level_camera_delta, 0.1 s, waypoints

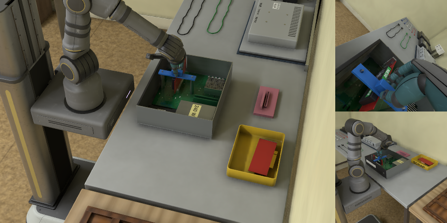R 21 1102 1367, 0 100 2, 34 -2 94, 9, tips 13 28 104, 19 49 106, 6 50 105. Base. Camera 1201, -1 69 73, 100 1 0

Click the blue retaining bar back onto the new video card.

R499492500500500500504t500497500i500502500m500503500 B500499500
